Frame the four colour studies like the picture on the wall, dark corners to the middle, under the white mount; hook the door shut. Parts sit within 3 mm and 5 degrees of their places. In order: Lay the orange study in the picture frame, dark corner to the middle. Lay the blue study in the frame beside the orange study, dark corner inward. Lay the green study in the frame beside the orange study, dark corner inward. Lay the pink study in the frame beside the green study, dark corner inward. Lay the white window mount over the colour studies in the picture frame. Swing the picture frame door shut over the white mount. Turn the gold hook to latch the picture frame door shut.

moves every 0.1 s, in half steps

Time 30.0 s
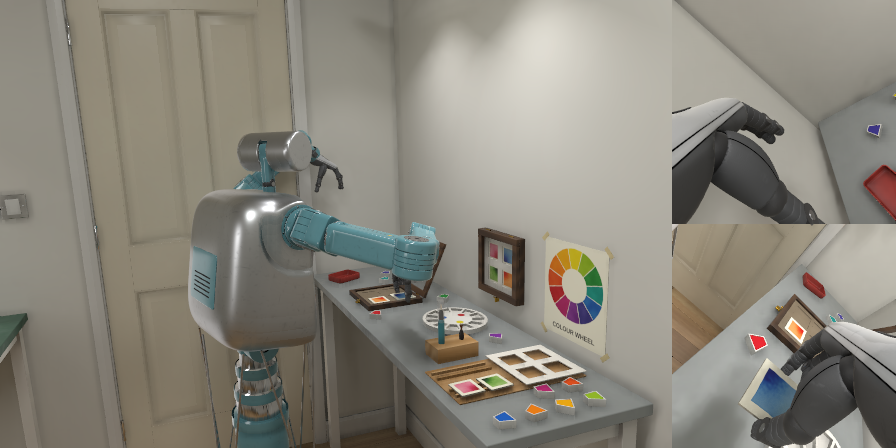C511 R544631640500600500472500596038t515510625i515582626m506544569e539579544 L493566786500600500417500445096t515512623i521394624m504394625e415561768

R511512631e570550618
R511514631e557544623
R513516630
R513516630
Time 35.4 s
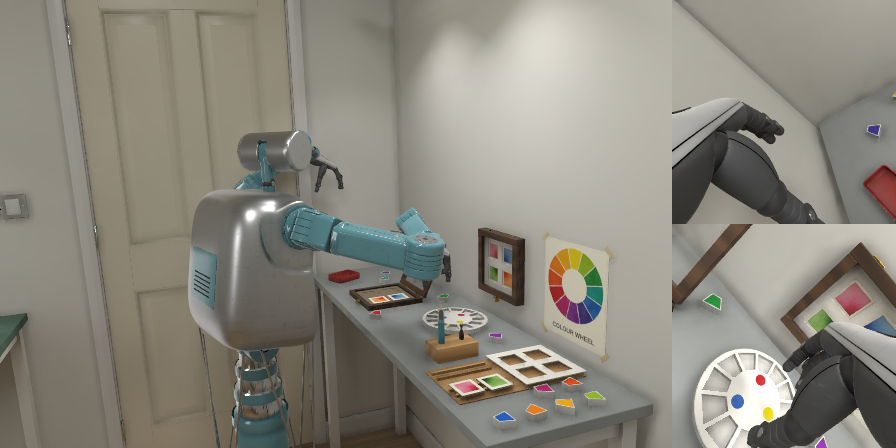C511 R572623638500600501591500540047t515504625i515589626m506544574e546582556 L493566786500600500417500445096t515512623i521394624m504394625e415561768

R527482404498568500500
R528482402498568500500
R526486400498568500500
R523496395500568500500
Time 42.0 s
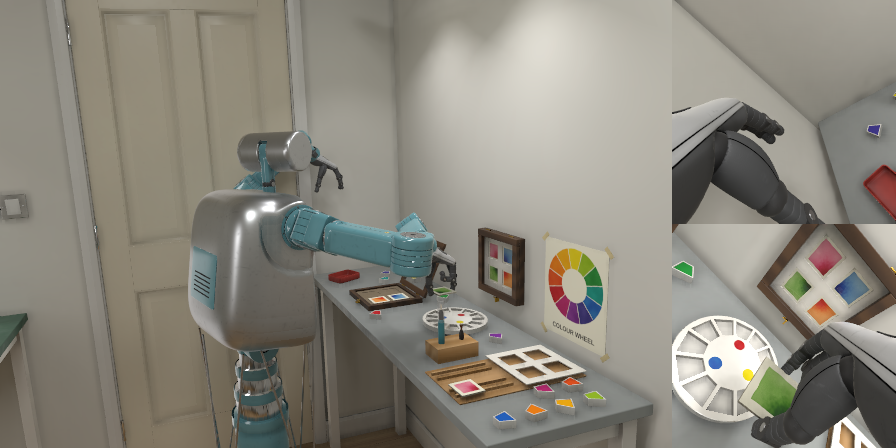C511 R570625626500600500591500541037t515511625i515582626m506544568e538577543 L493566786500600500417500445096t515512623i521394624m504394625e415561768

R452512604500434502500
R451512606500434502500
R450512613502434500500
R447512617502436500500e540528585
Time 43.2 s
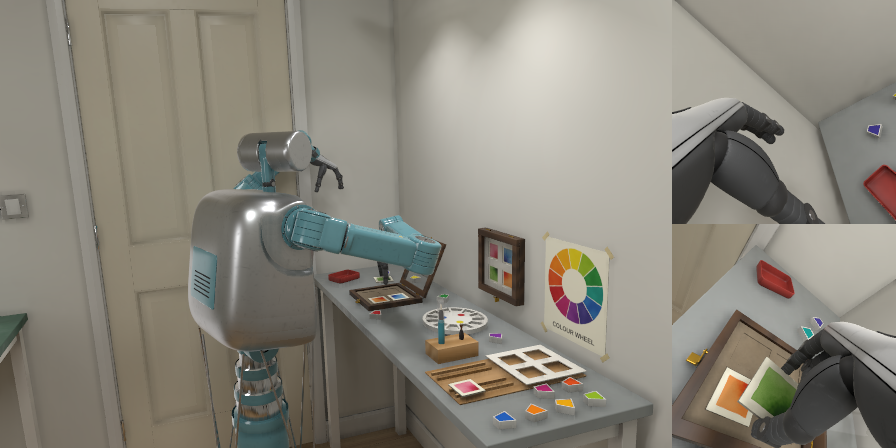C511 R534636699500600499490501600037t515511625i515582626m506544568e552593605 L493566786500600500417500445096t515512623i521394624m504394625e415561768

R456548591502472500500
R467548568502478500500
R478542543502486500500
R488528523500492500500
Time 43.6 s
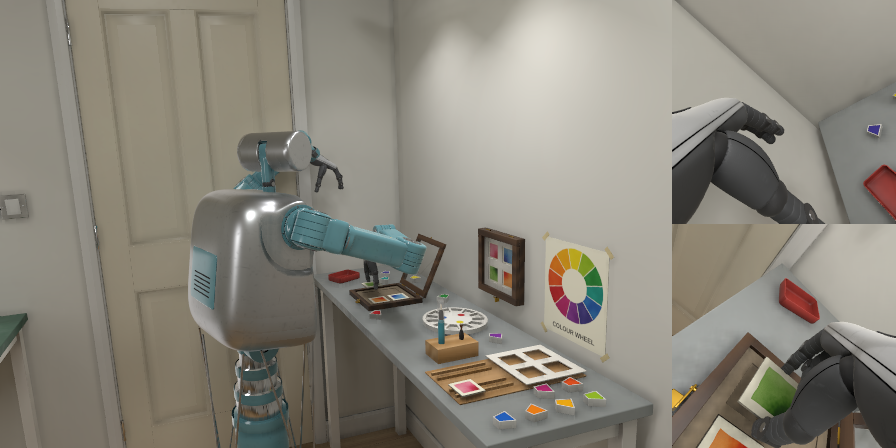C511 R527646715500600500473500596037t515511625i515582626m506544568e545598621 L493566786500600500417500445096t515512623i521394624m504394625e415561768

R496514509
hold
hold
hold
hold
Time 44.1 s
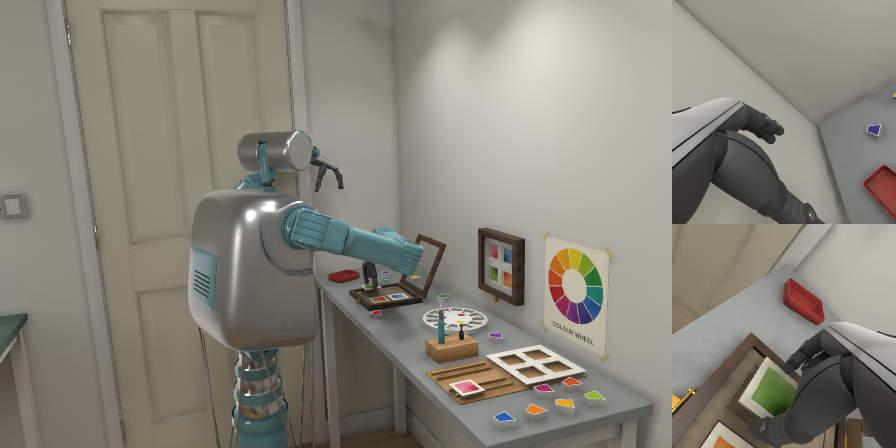C511 R526648716500600500472500596037t515511625i515582626m506544568e544599622 L493566786500600500417500445096t515512623i521394624m504394625e415561768

R500510500
R500520502
R500522502502502500500
R500518502
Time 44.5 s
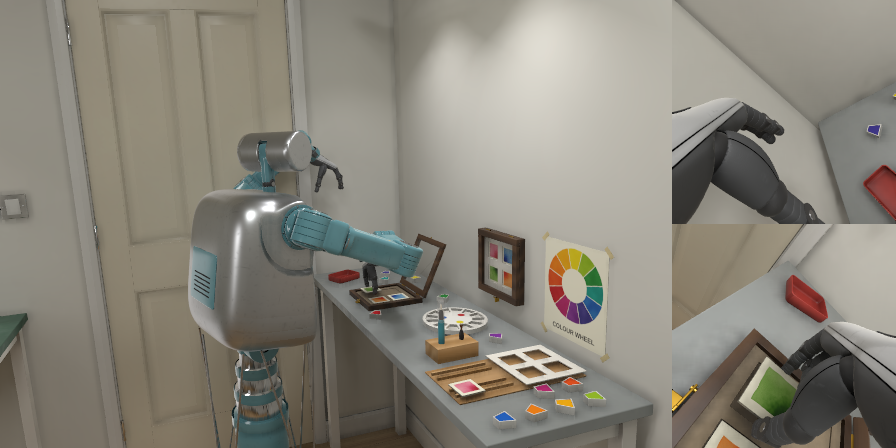C511 R526651716500600500472500596037t515511625i515582626m506544568e543600622 L493566786500600500417500445096t515512623i521394624m504394625e415561768

R500510500500500500500
R500502500
hold
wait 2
Rt500502500i500498500
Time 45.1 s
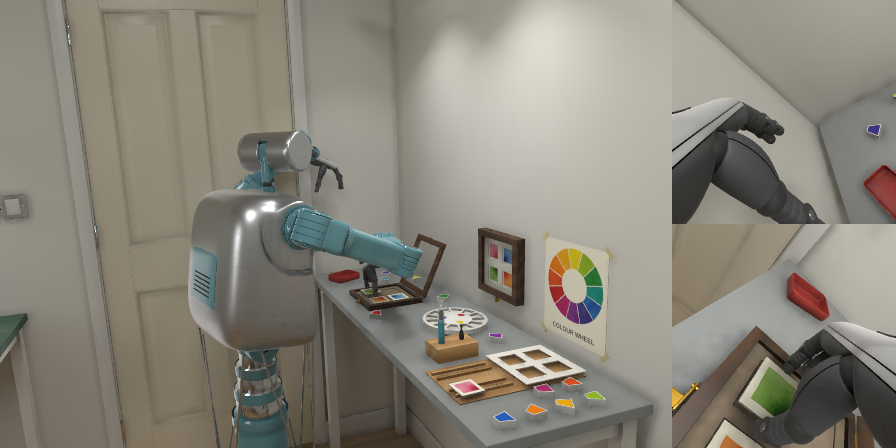C511 R526652716500600500472500596038t515510625i515582626m506544568e543601622 L493566786500600500417500445096t515512623i521394624m504394625e415561768

Rt500501500i500499500
Rt500499500i500501500
Rt500498500i500502500
hold
hold
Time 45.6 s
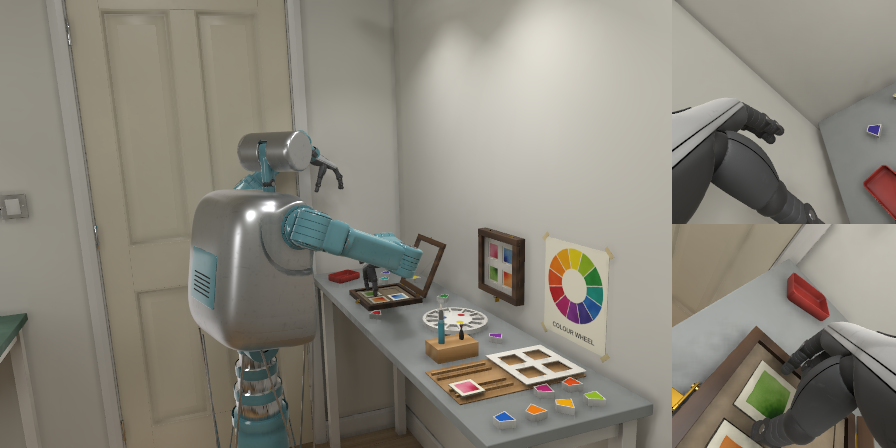C511 R526652716500600500472500596040t515509625i515584626m506544568e543601622 L493566786500600500417500445096t515512623i521394624m504394625e415561768

R500494500i500501500m500500502
R500484500m500500504
R500482500i500501500m500500504
Rm500500504
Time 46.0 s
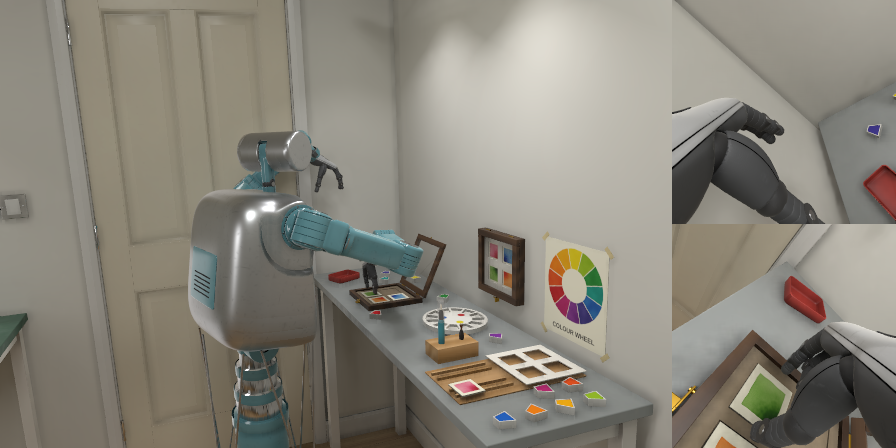C511 R526649716500600500472500596041t515508625i515585626m506544572e544600622 L493566786500600500417500445096t515512623i521394624m504394625e415561768

hold
hold
R502486498t500496500i500504500
R502470489t500495500
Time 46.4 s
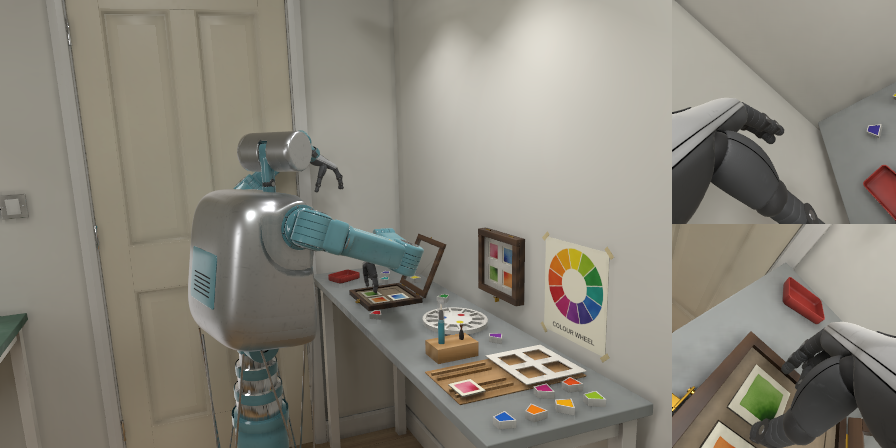C511 R526647716500600500472500596044t515507625i515587626m506544574e544599622 L493566786500600500417500445096t515512623i521394624m504394625e415561768

R503462465i500504500e524480466
R507464435e532480438
R512466403
R514470381
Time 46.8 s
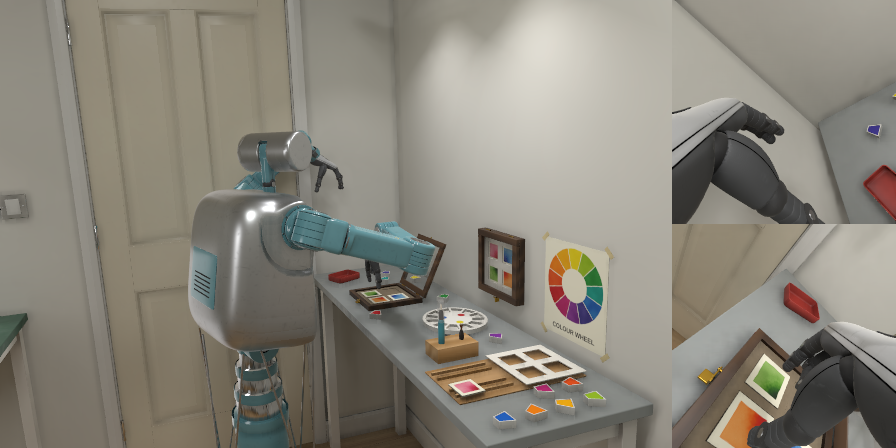C511 R528640700501600500473500596048t515504625i515590626m506544574e550596610 L493566786500600500417500445096t515512623i521394624m504394625e415561768

R514476370
R513482368
R513486368498498502500
R513488368
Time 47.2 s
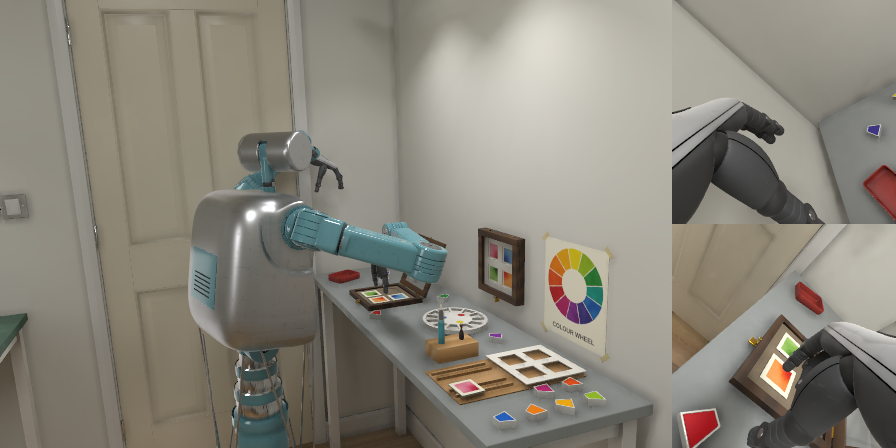C511 R531636672500600501472499596048t515504625i515590626m506544574e553593583 L493566786500600500417500445096t515512623i521394624m504394625e415561768

R515488368498498500500e474462367
R515490368e460454367
R513492368
R513494367498498502500
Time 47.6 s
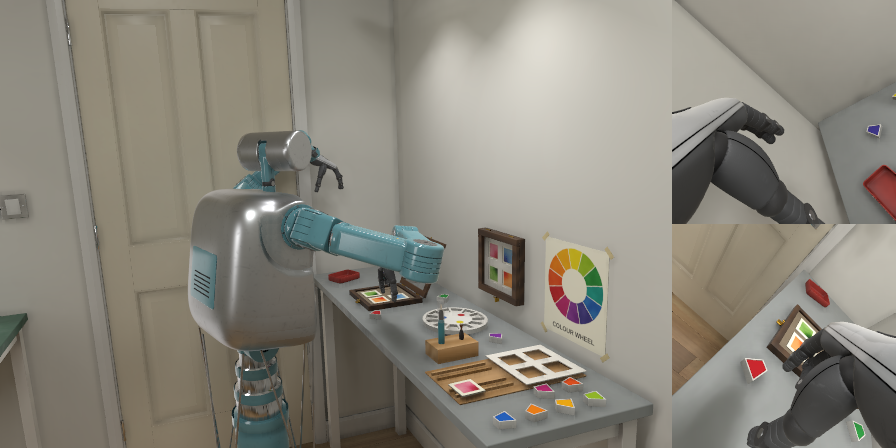C511 R535634645500600500472500596048t515504625i515590626m506544574e545584554 L493566786500600500417500445096t515512623i521394624m504394625e415561768

R513494367
R513494368
R511494369500498500500
R511496367
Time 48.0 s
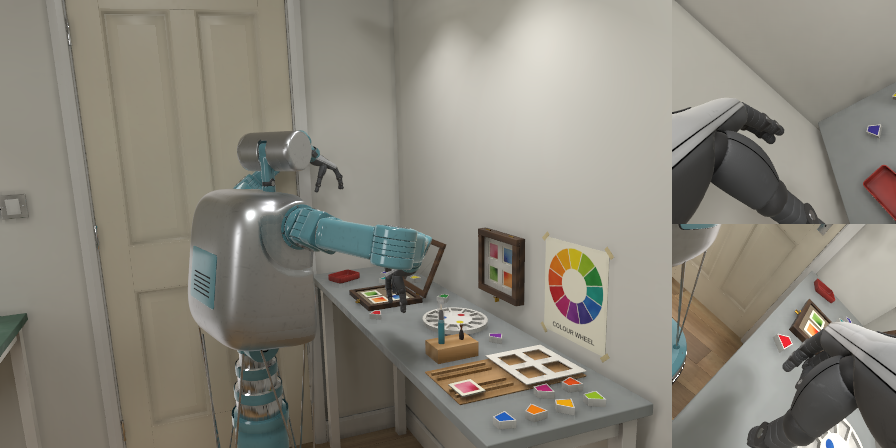C511 R537632617500600501470499596048t515504625i515590626m506544574e526570531 L493566786500600500417500445096t515512623i521394624m504394625e415561768

R511498367e399438446
R513498368498498500500e405454459
R517500370
R526502370
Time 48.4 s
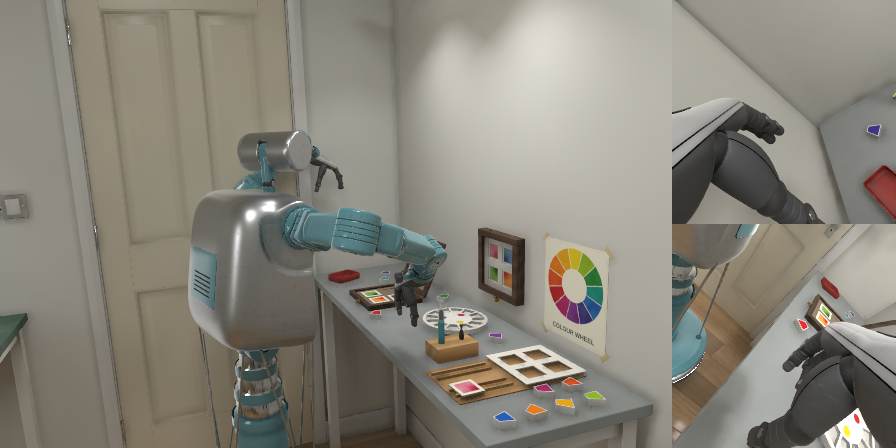C511 R541632589500600501470499595048t515504625i515590626m506544574e506558522 L493566786500600500417500445096t515512623i521394624m504394625e415561768

R534506372
R543508374
R550510377
R554514378498498500500
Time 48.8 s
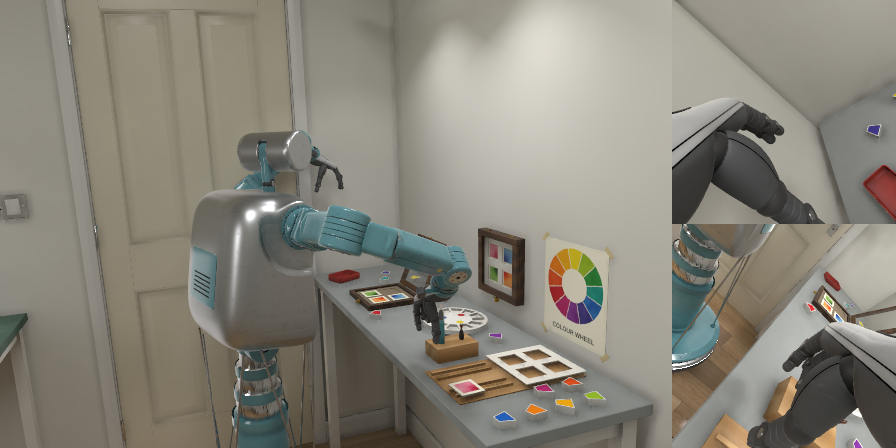C511 R550633563500600501470499595048t515504625i515590626m506544574e500557520 L493566786500600500417500445096t515512623i521394624m504394625e415561768

R557522382
R558530388
R553540401
R544546419
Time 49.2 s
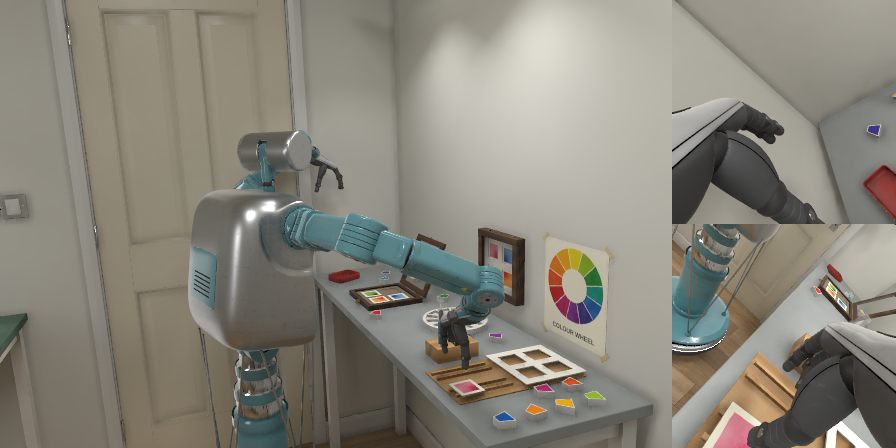C511 R562640540499600502469498595048t515504625i515590626m506544574e508563522 L493566786500600500417500445096t515512623i521394624m504394625e415561768

R531544444
R520538467
R511522485
R505508497498498498500
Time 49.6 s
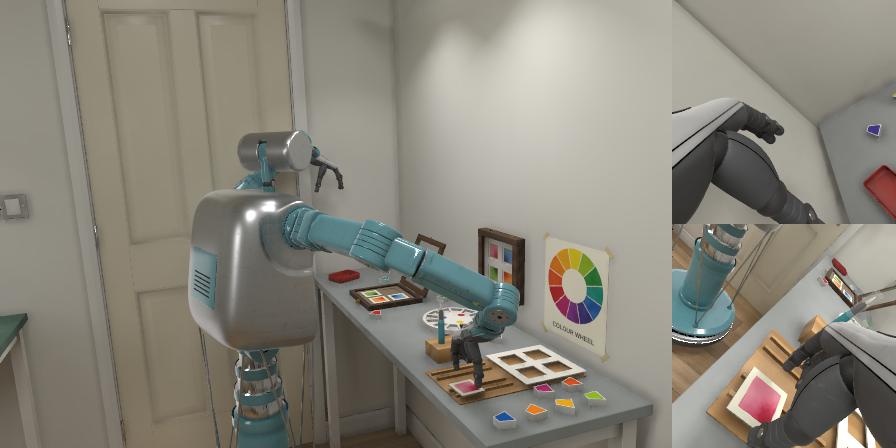C511 R566646534500600501469499595048t515504625i515590626m506544574e516567525 L493566786500600500417500445096t515512623i521394624m504394625e415561768

R500502500
hold
R500500500
R500510500
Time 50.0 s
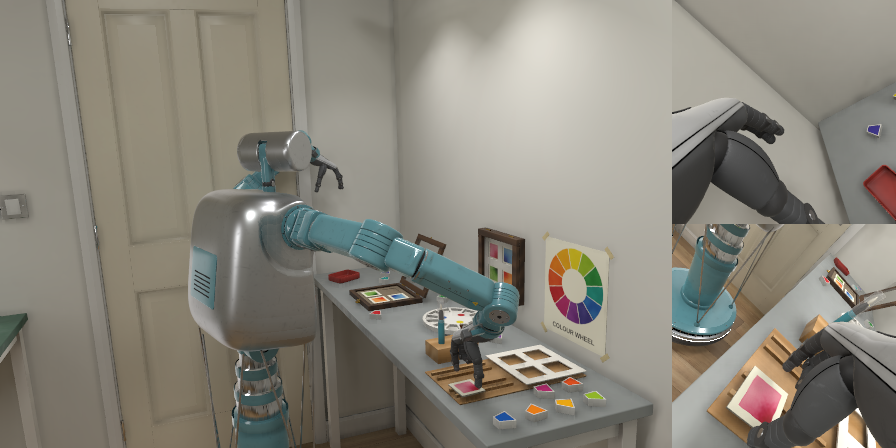C511 R565646534500600500468500595048t515504625i515590626m506544574e516567525 L493566786500600500417500445096t515512623i521394624m504394625e415561768

R500526500
R500536500
R500534500
R500522500
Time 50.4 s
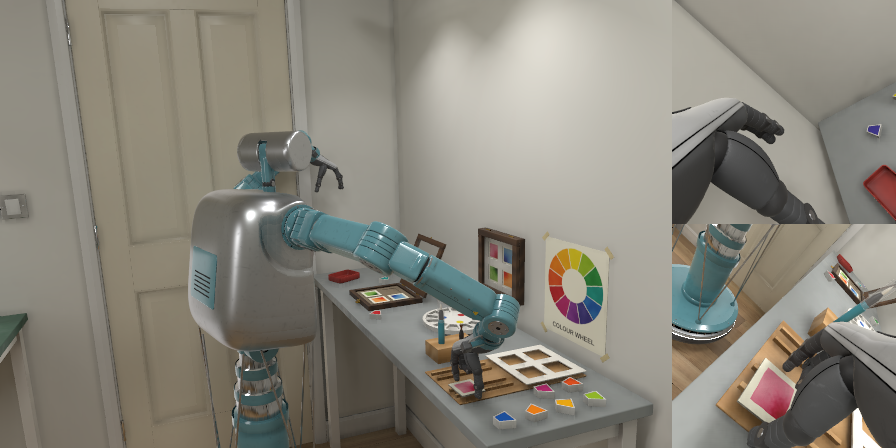C511 R565653534500600500469500595048t515504625i515590626m506544574e519569527 L493566786500600500417500445096t515512623i521394624m504394625e415561768

R500510500
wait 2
Rt500501500i500499500
Rt500507500i500493500
Rt500503500i500501500
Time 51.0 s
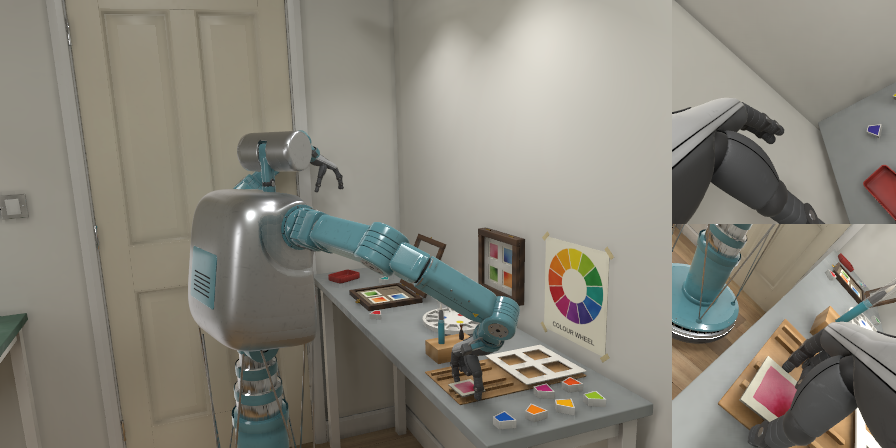C511 R565654534500600500468500595043t515507625i515586626m506544574e519570527 L493566786500600500417500445096t515512623i521394624m504394625e415561768

Rt500503500i500498500m500500499
Rt500499500i500499500m500500501
Rt500503500i500492500
Ri500497500m500500501
Ri500497500
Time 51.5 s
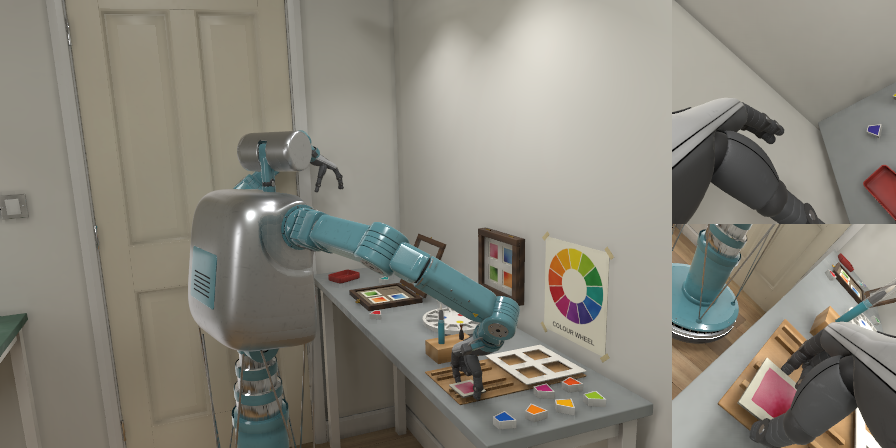C511 R565654534500600500468500595039t515509625i515583626m506543575e519570527 L493566786500600500417500445096t515512623i521394624m504394625e415561768

Rt500498500i500501500
Rt500502500i500496500m500500498
Ri501496500m500500497
Rm500500497
Rt501504500i501496500m500500497
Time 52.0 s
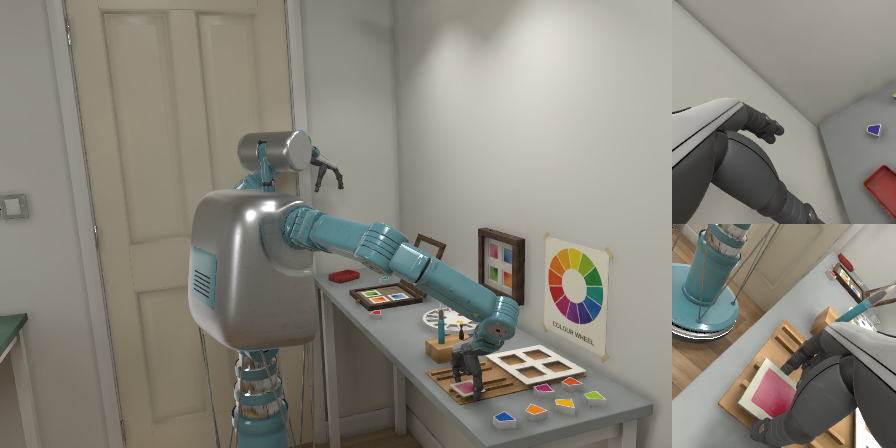C511 R565654534500600500468500595038t515509625i515581626m506544572e519570527 L493566786500600500417500445096t515512623i521394624m504394625e415561768

Rm500500497
Rm500500497
hold
R500494502
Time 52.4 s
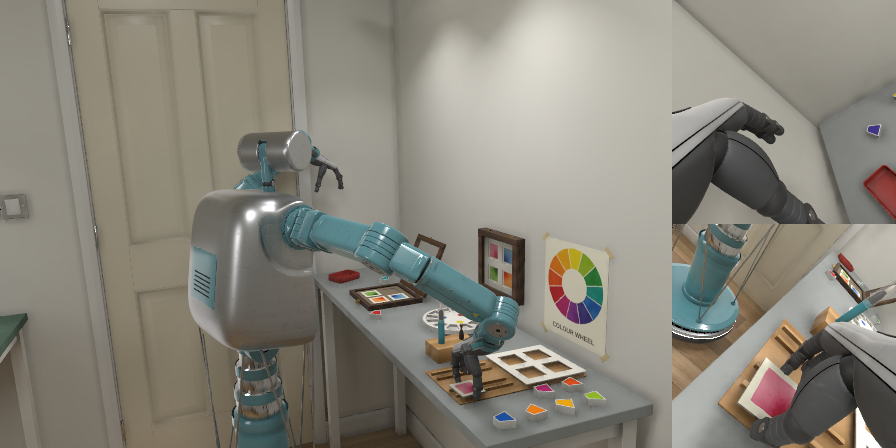C511 R565654534500600500468500595038t516509625i516581626m506544569e519570527 L493566786500600500417500445096t515512623i521394624m504394625e415561768

R504482507
R511466524500504500500
R522456548500512500500
R534448573500518500500
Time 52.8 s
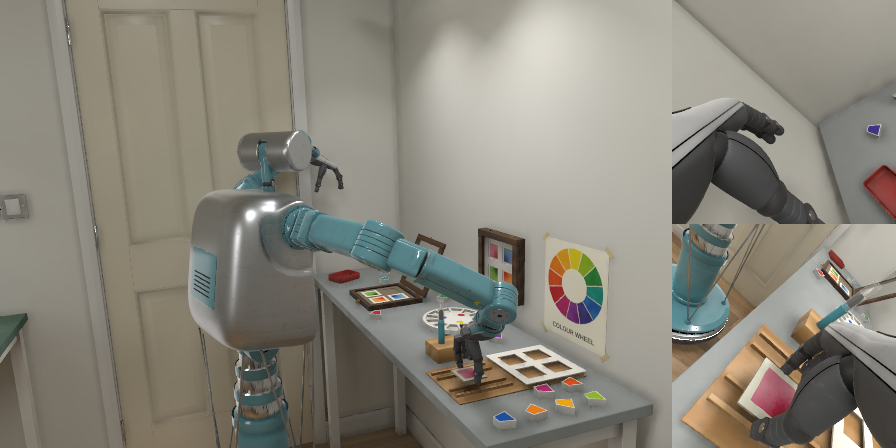C511 R569646541500600500474500597038t516509625i516581626m506544568e517568526 L493566786500600500417500445096t515512623i521394624m504394625e415561768

R540442594500520502500
R543440605500522502500
R543442609500526500500
R542446612502528500500
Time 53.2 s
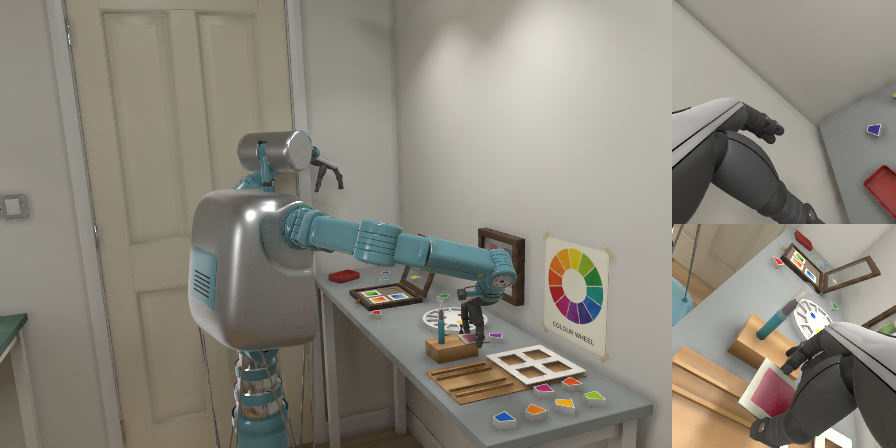C511 R577634563500600499491501600038t516509625i516581626m506544568e517566526 L493566786500600500417500445096t515512623i521394624m504394625e415561768

R539450616502530500500
R533458620502532500500
R526466623502534500500
R517474627500536500500
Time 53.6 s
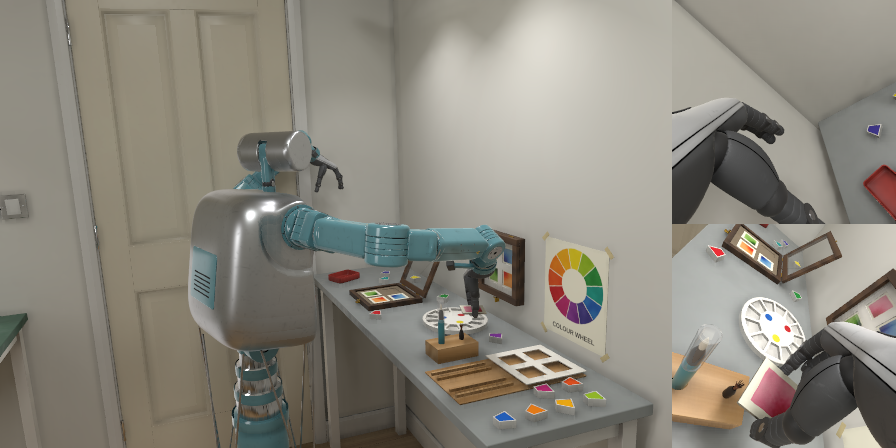C511 R584625589500600500514500599038t516509625i516581626m506544568e522568529 L493566786500600500417500445096t515512623i521394624m504394625e415561768

R507484629500538500500
R497496631502540500500
R489504631502540500500
R480508629502540500500
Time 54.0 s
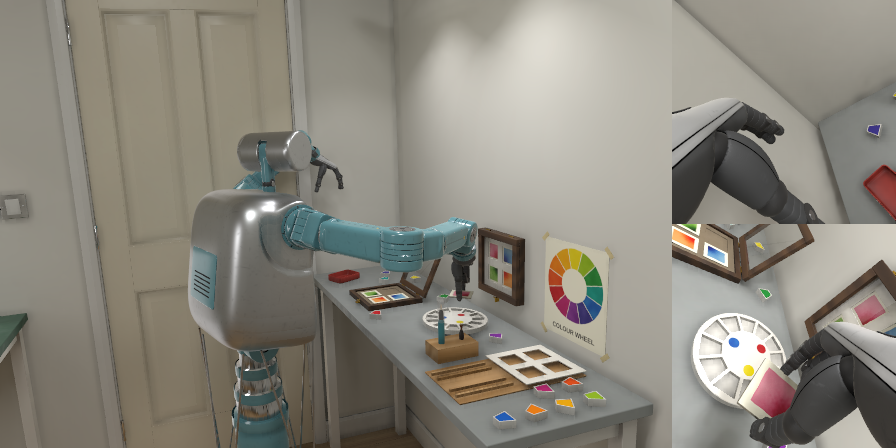C511 R582625617500600499541501591038t516509625i516581626m506544568e531572535 L493566786500600500417500445096t515512623i521394624m504394625e415561768

R474510628502542500500e557524557
R470508627502542500500
R465504626502540500500
R461506625500538500500
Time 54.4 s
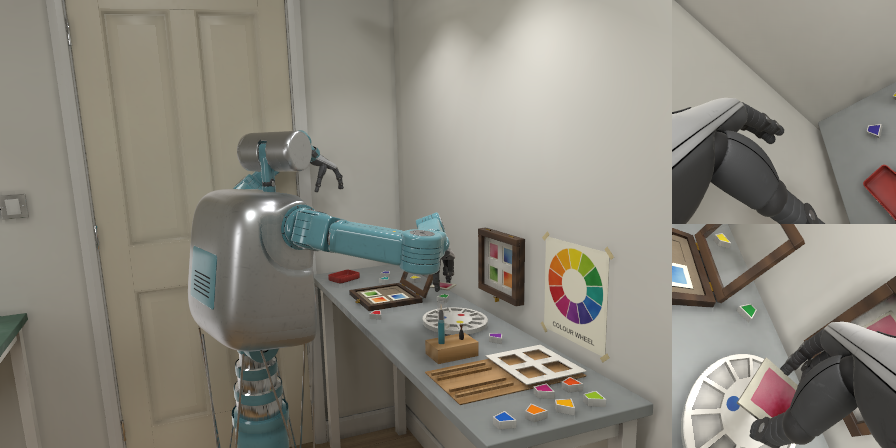C511 R575626644500600500565500576038t516509625i516581626m506544568e544578551 L493566786500600500417500445096t515512623i521394624m504394625e415561768

R461506625500538500500
R459508625502536500500
R457510624502532500500e536526644
R452514622500530500500e523520648
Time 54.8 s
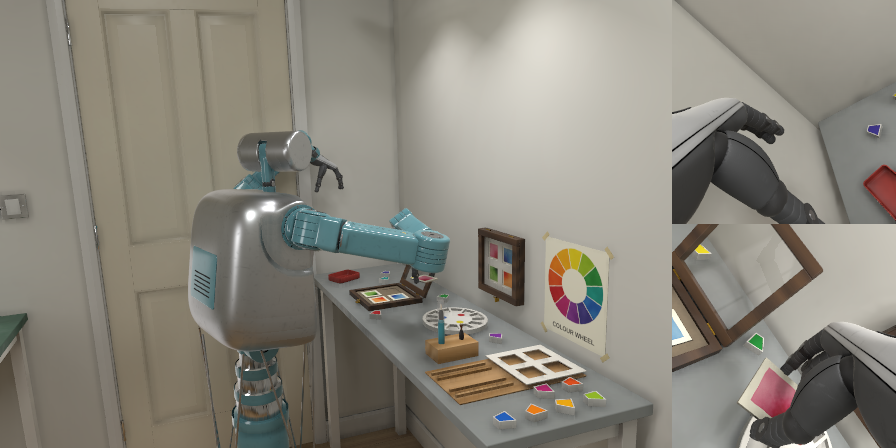C511 R565628670499600500582500557038t516509625i516581626m506544568e554585579 L493566786500600500417500445096t515512623i521394624m504394625e415561768

R452516622500528500500e507520650
R450520621500524500500e490522647
R450524621502522500500e473520643
R451530619502520498500e459518637
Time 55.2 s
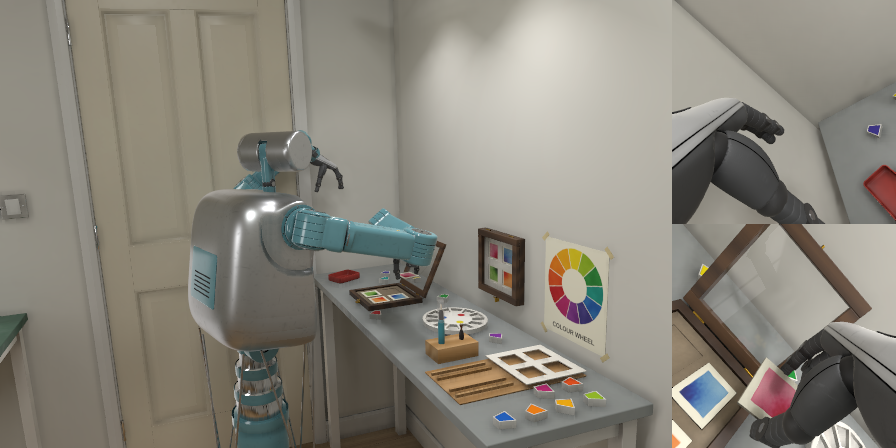C511 R555633696499600500591500541038t516509625i516581626m506544568e552589610 L493566786500600500417500445096t515512623i521394624m504394625e415561768

R451540617500518498500e446518630
R455546608500516500500e438520615
R462552592502514500500e436518595
R471550567502510500500
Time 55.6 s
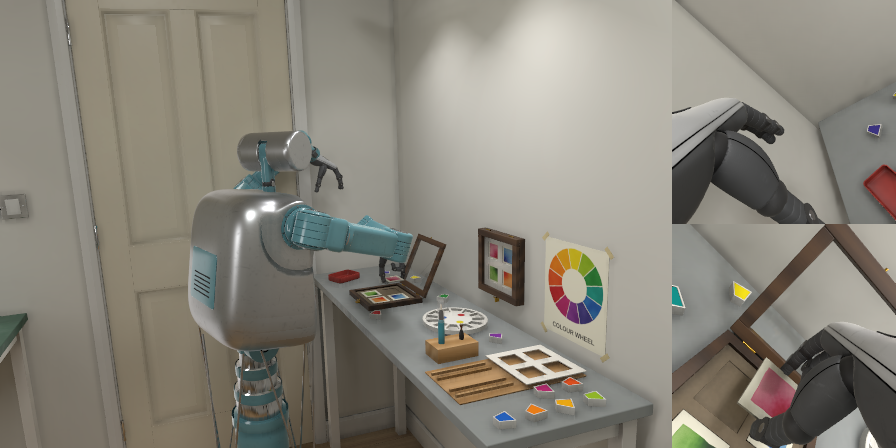C511 R546642717500600500595500530038t516509625i516581626m506544568e539593635 L493566786500600500417500445096t515512623i521394624m504394625e415561768

R480544543502506500500
R490530522502504500500
R498514509
hold
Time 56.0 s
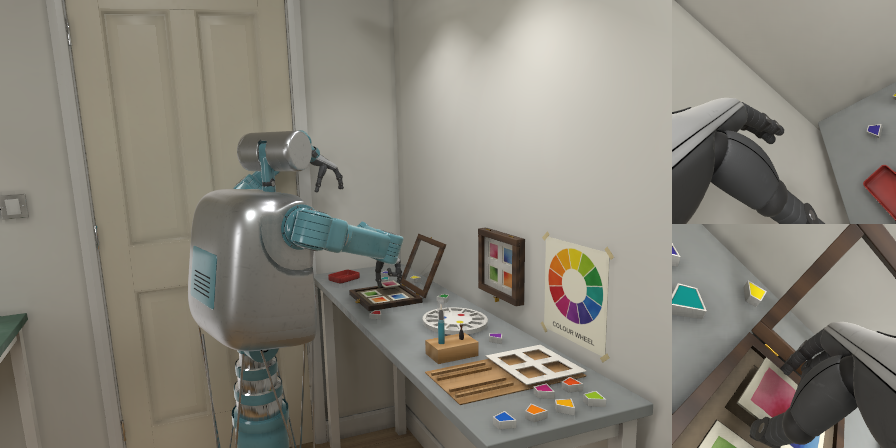C511 R544648721500600500596500528038t516509625i516581626m506544568e533595641 L493566786500600500417500445096t515512623i521394624m504394625e415561768

hold
hold
R502510502
R503522504500502500500
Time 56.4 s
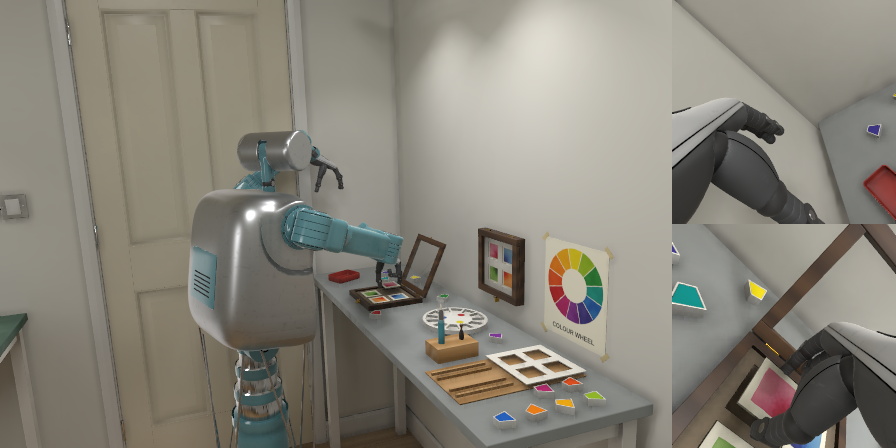C511 R544649721500600500596500528038t516509625i516581626m506544568e533596641 L493566786500600500417500445096t515512623i521394624m504394625e415561768

R503524504
R500516502
R500508500
hold
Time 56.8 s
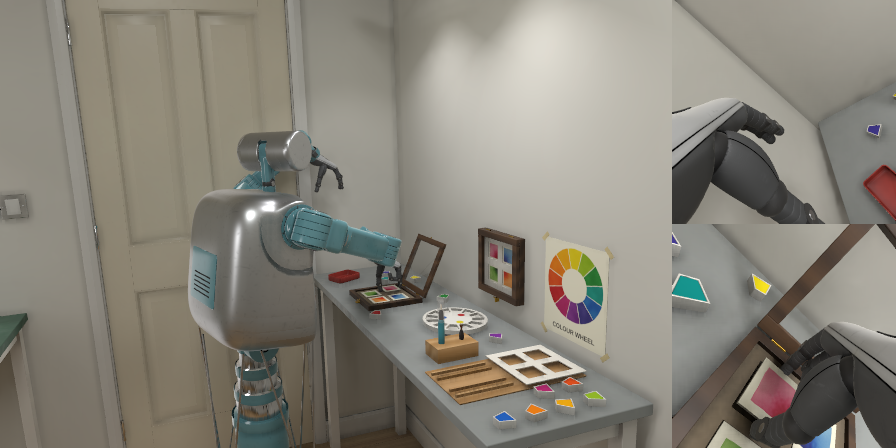C511 R544652721500600500596500527038t516509625i516581626m506544568e531597642 L493566786500600500417500445096t515512623i521394624m504394625e415561768

hold
hold
Rt500502500i500498500
Rt499500500i500499500
Rt500499500i500501500
Rt500498500i500502500
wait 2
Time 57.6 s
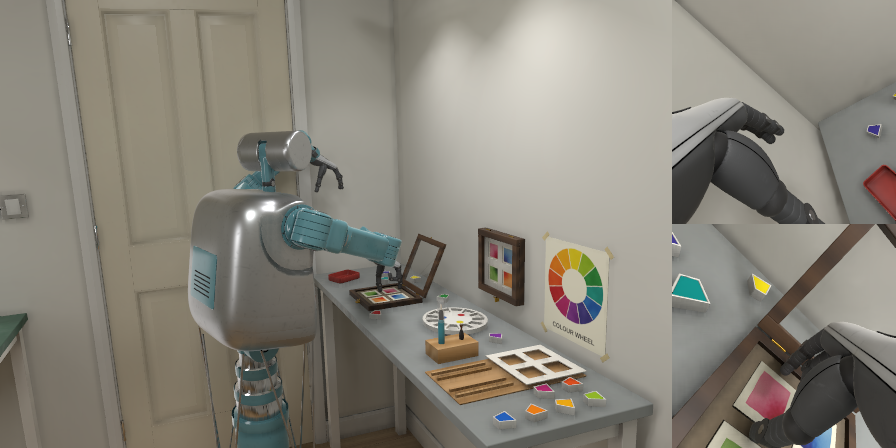C511 R544652721500600501596500527041t515508625i515583626m506544568e531597642 L493566786500600500417500445096t515512623i521394624m504394625e415561768

R500496500i500503500m500500502
R500484500t500501500m500500504
R500482500m500500504
Rm500500503
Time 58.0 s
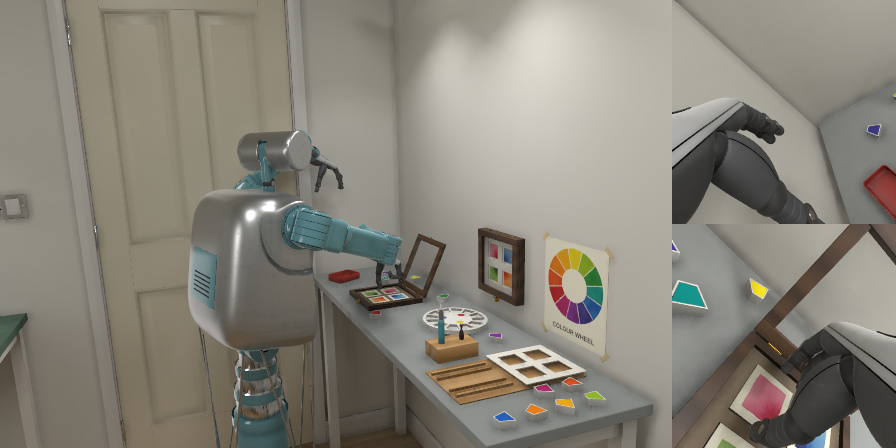C511 R544650721500600501596500527042t515508625i515586626m506543572e532596642 L493566786500600500417500445096t515512623i521394624m504394625e415561768

Rm500500502
hold
Rm500500501
R500496498t500501500i500499500
R502484498t500503500i500494500
R504470491500498500500i500492500e519476492
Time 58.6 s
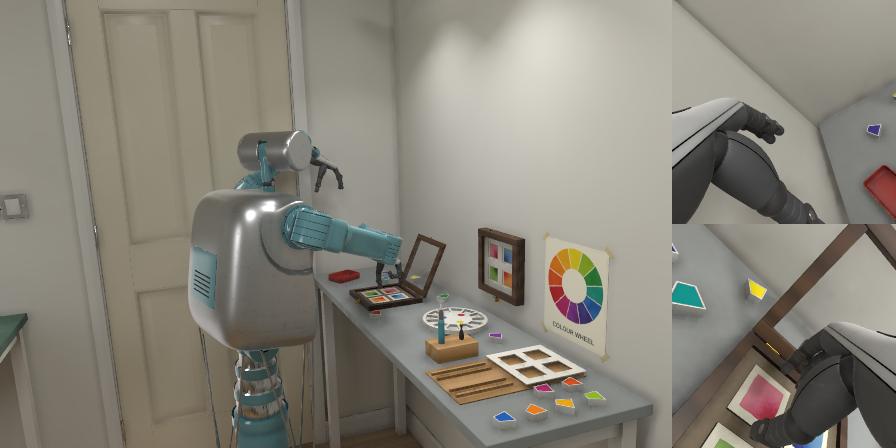C511 R544648721500600501596500527040t515509625i515584626m506543574e532596641 L493566786500600500417500445096t515512623i521394624m504394625e415561768

R513460465498494500500t500503500i500497500e542472467
R523460436498492500500t500503500i500496500e558480437
R536462407500490502500t500503500e568488404
R544466389500486502500t500503500e567488382
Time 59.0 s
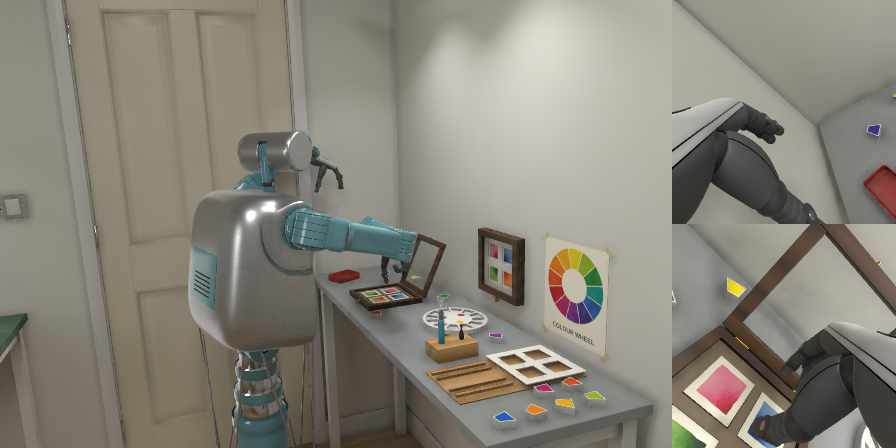C511 R549640709500600501595500532033t515513625i515578626m506543574e544591629 L493566786500600500417500445096t515512623i521394624m504394625e415561768

R550472379498484500500t500499500e558488369
R554478378498484500500t500504499i500496499m500500499e545486364
R556482380498482500500t500503500i500500499m500500501e530482359
R556484380500480500500e517478355
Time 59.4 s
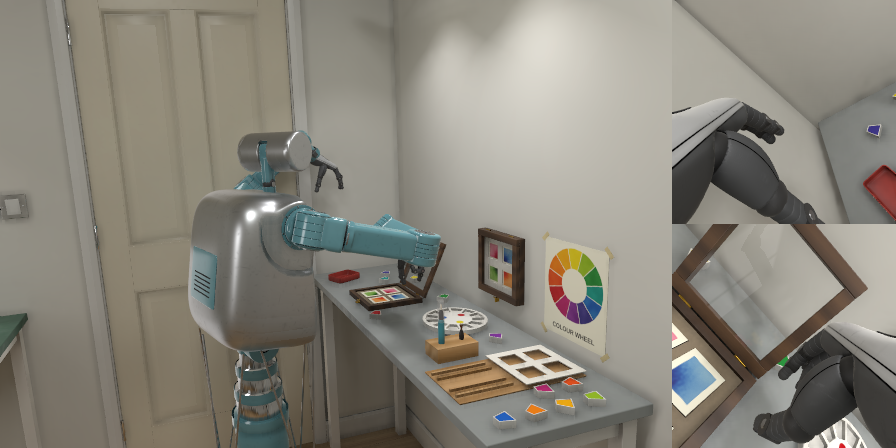C511 R561635684500600500590500544029t515516624i516575625m506543574e554588601 L493566786500600500417500445096t515512623i521394624m504394625e415561768

R556486380500480502500m500500501e502476354
R558488379498480502500e486476358
R558490379498478500500e474472365
R556494378500478500500
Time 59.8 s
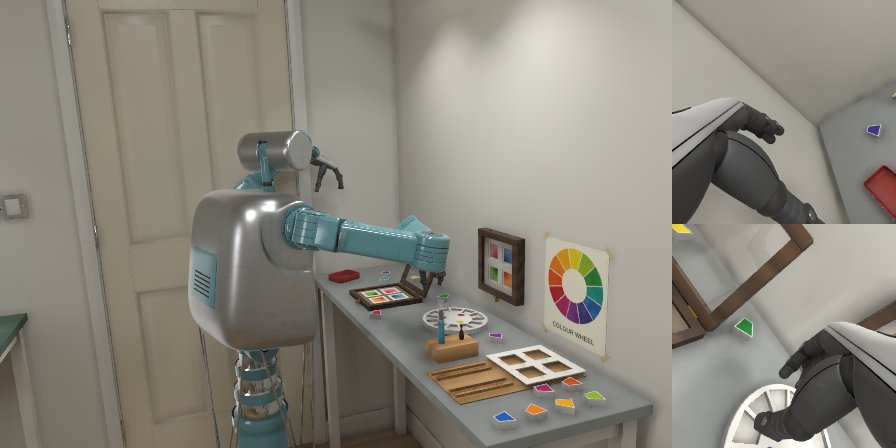C511 R573632658500600500582500557029t515517625i515577625m506543575e552583570 L493566786500600500417500445096t515512623i521394624m504394625e415561768

R554496376500478500500
R551496375500478500500
R547498376498478500500
R547500374498480500500
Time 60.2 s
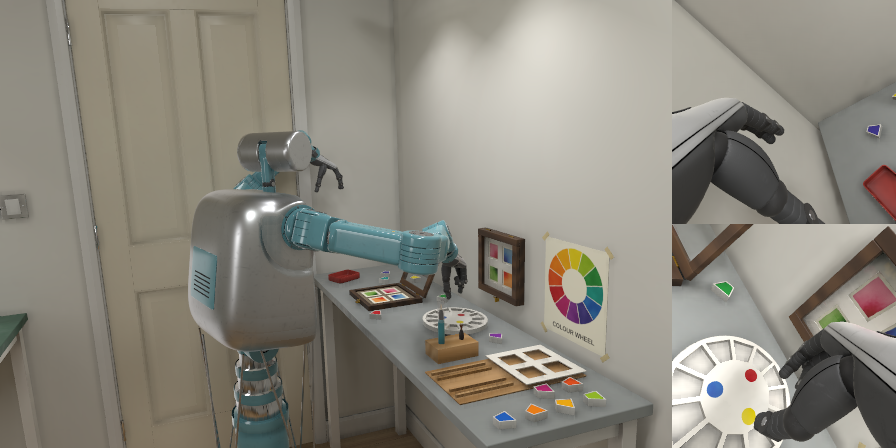C511 R584631632500600500572500570029t515517625i515577625m506543575e541577547 L493566786500600500417500445096t515512623i521394624m504394625e415561768

R545504374500480500500
R545506372500480500500
R545508374498482500500
R545508376498484500500
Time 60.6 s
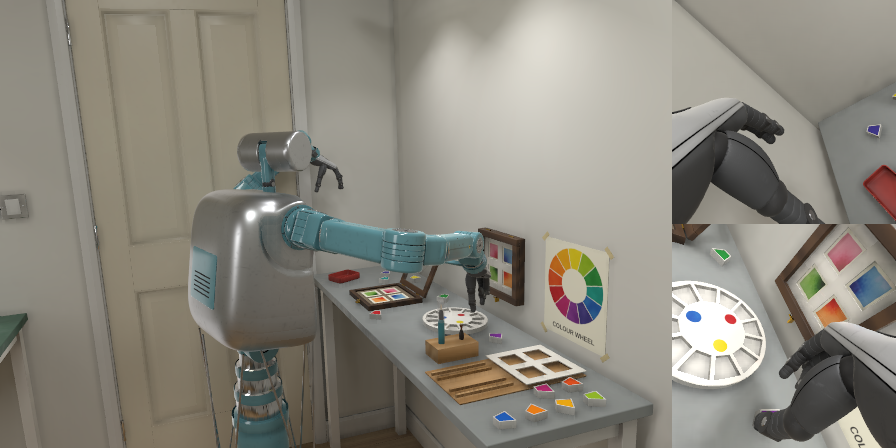C511 R594632605500600500561500579029t515517625i515577625m506543575e531573535 L493566786500600500417500445096t515512623i521394624m504394625e415561768

R545510376500486500500
R548512378500486500500
R550518379500486498500
R551526385500488498500
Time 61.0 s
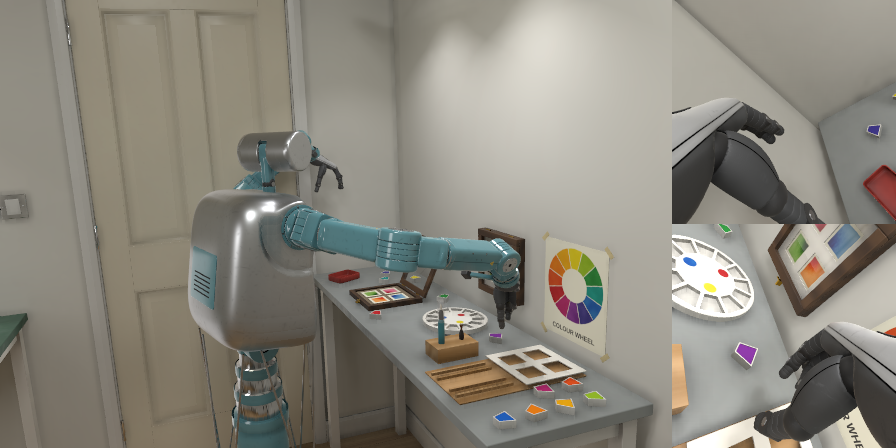C511 R605635579500600500553500585029t515517625i515577625m506543575e529572534 L493566786500600500417500445096t515512623i521394624m504394625e415561768

R546538398498490500500
R538546416498492500500
R527546443498494498500e536524537
R517538466
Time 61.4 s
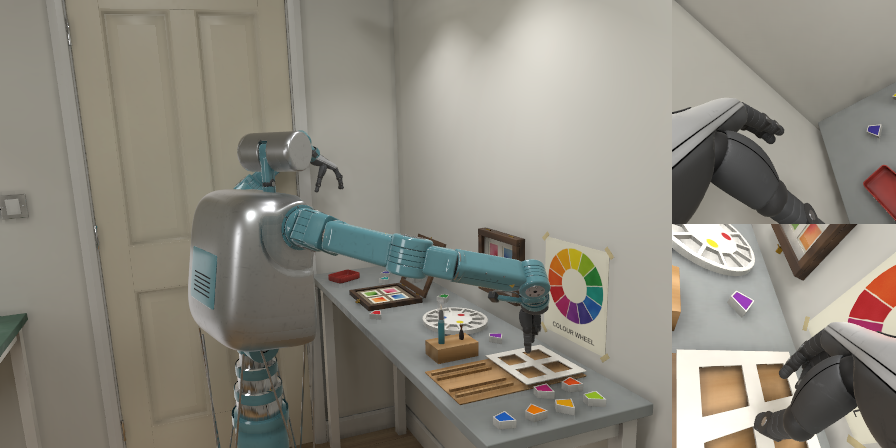C511 R613644562499600500548500588029t515517625i515577625m506543575e536578541 L493566786500600500417500445096t515512623i521394624m504394625e415561768

R509520486
hold
hold
R500500498
hold
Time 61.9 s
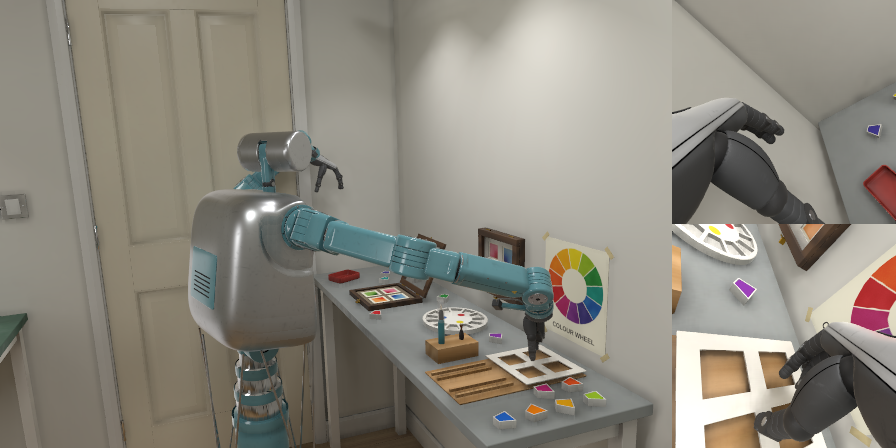C511 R614646560500600500548500588029t515517625i515577625m506543575e538579543 L493566786500600500417500445096t515512623i521394624m504394625e415561768

R500510500
R500526500
R500536500
R500534500
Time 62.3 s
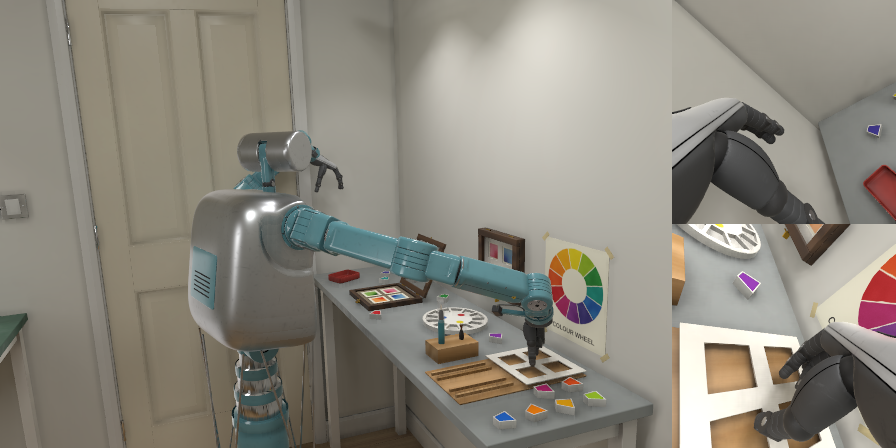C511 R614651560500600500548500588029t515517625i515577625m506543575e539581545 L493566786500600500417500445096t515512623i521394624m504394625e415561768

R500522500
R500510500
hold
hold
Rt500503500i500498501
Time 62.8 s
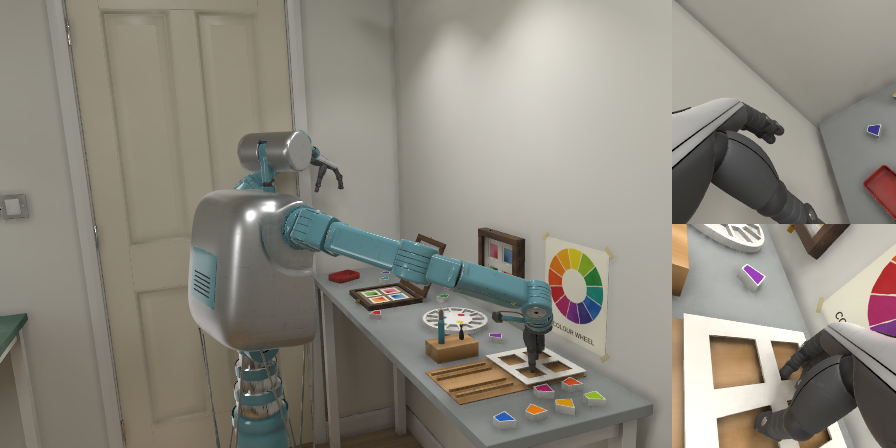C511 R614654560500600500548500588029t515517625i515577625m506543575e539583546 L493566786500600500417500445096t515512623i521394624m504394625e415561768

Rt500509500i500493501
Rt500511500i500489500
Rt500504499i500496499m500500499
Rt500505499i500495499m500500497
hold
Rt500507499i500494499m500500497
